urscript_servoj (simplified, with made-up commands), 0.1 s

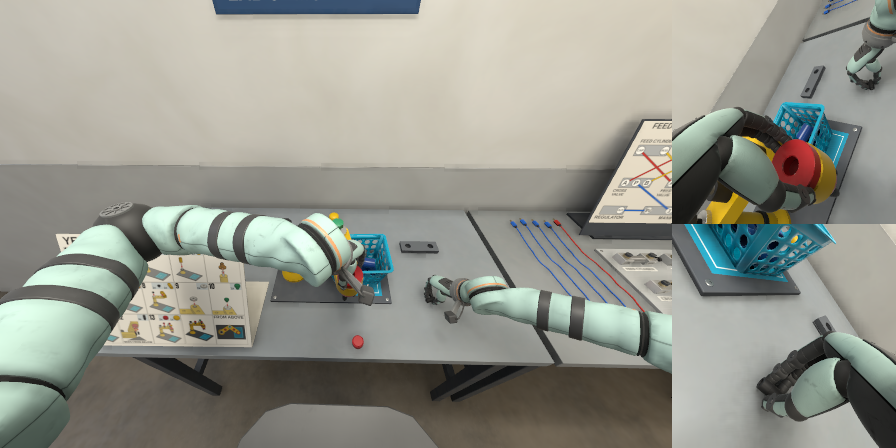R joints 42 69 -72 107 40 -39 65, 447 -271 13, 0 0 -100, 94 35 1, 9, tips 12 27 105, 21 48 107, 5 48 106. L joints 78 36 -67 127 82 -107 111, 375 -20 236, 0 1 -100, -89 45 1, 46, tips 13 -10 104, 20 -68 105, 6 -69 105. Torso joints 300. Base. Head 2 40. Camera 114 2 633, 72 2 -70, 3 -100 0
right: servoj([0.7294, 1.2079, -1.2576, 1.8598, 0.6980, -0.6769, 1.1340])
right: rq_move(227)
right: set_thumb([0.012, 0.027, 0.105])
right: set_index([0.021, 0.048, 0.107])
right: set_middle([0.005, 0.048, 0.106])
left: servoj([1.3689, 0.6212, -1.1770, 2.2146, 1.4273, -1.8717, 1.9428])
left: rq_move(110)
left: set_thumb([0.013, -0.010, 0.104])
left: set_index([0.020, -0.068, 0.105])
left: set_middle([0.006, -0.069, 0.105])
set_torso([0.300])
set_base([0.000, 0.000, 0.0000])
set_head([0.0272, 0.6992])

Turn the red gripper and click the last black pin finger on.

right: servoj([0.7275, 1.2052, -1.2618, 1.8555, 0.6982, -0.6749, 1.1300])
right: rq_move(255)
right: set_thumb([0.013, 0.037, 0.102])
right: set_index([0.019, 0.043, 0.105])
right: set_middle([0.005, 0.045, 0.104])
left: servoj([1.3685, 0.6204, -1.1769, 2.2123, 1.4281, -1.8701, 1.9405])
left: rq_move(158)
left: set_thumb([0.014, -0.038, 0.098])
left: set_index([0.019, -0.056, 0.104])
left: set_middle([0.005, -0.053, 0.101])
